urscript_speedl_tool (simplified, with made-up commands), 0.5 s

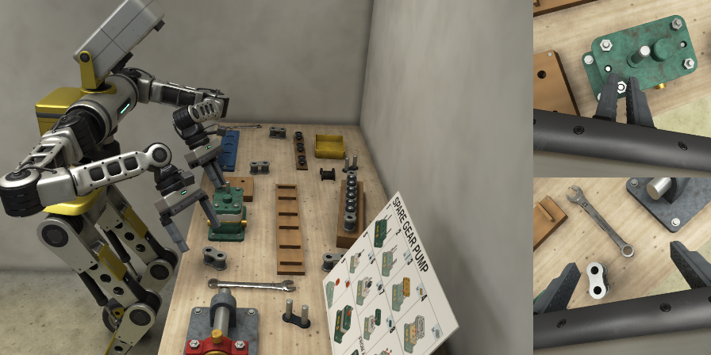R -141 694 1016, 50 81 -32, -53 0 -85, 110. L -120 717 1317, 46 85 -27, -51 0 -86, 12. Base. Camera 826, 1 47 88, 100 -2 0

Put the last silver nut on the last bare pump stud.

right: speedl(in_tool([0.000, 0.000, 0.000, 0.00, 0.00, 0.00]), a=5)
right: rq_move(0)
left: speedl(in_tool([0.003, -0.001, 0.003, 0.01, -0.27, 0.00]), a=5)
left: rq_move(193)
set_base([0.000, 0.000, 0.000])
